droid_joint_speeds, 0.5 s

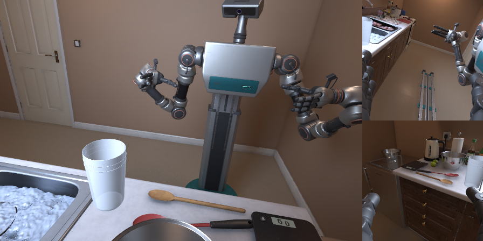R joints -15 3 71 139 -73 92 -140, 292 -356 246, 83 55 -9, 56 -82 9, 119, tips 0 -70 145, 23 102 129, 0 67 147, -23 102 129. L joints 12 29 11 117 -64 87 -125, 399 198 286, 3 -100 -7, -97 -5 23, 126, tips 0 76 145, 23 -74 147, 0 -74 147, -23 -74 147. Torso joints 760. Camera 1233 -136 471, -91 -11 -39, -15 99 8

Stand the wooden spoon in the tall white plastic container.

[0.22, 0.28, -0.67, 0.03, -0.73, -0.18, 1.26, 0.34, 0.000, 0.019, 0.000, 0.000, 0.000, 0.000, 0.000, -0.036, 0.000, 0.000, 0.000, 0.000, 0.00, 0.00, 0.00, 0.00, 0.00, 0.00, 0.00, 0.00, 0.000, 0.000, 0.000, 0.000, 0.000, 0.000, 0.000, 0.000, 0.000, 0.000, 0.000, 0.000, -0.001]
